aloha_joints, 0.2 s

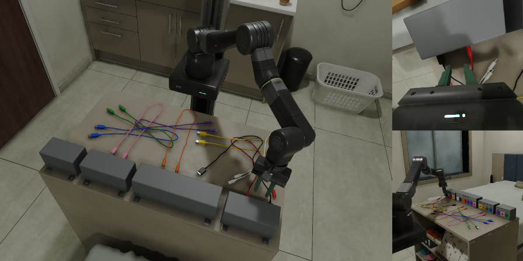R joints -41 67 38 -8 69 55, 681 414 923, 17 -3 -99, -20 -98 0, 30. Torso joints 487. Base. Camera 1232 287 1739, -66 -15 -74, -30 95 7
[-0.714, 1.177, 0.659, -0.144, 1.201, 0.963, 0.27, 0.487, 0.000, 0.000, 0.000]

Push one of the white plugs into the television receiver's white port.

[-0.691, 1.100, 0.832, -0.172, 1.145, 1.234, 0.23, 0.487, 0.000, 0.000, 0.000]
